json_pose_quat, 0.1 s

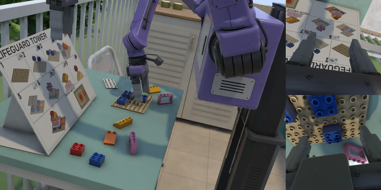R 301 -142 37, -28 4 -96, -15 -99 0, 94. L 516 185 313, 0 0 -100, 1 100 0, 61. Base. Camera 233 955 515, 5 -91 -40, -98 -12 14
{"right": {"position": [0.301, -0.142, 0.037], "rotation": [0.010, -0.987, 0.073, 0.140], "gripper": 0.094}, "left": {"position": [0.516, 0.185, 0.313], "rotation": [0.001, -0.006, -1.000, 0.000], "gripper": 0.061}, "base": [0.000, 0.000, 0.000]}

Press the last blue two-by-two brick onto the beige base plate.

{"right": {"position": [0.335, -0.157, 0.067], "rotation": [0.011, -0.988, 0.068, 0.137]}, "left": {"position": [0.490, 0.203, 0.271], "rotation": [0.001, -0.106, -0.994, -0.001], "gripper": 0.054}}
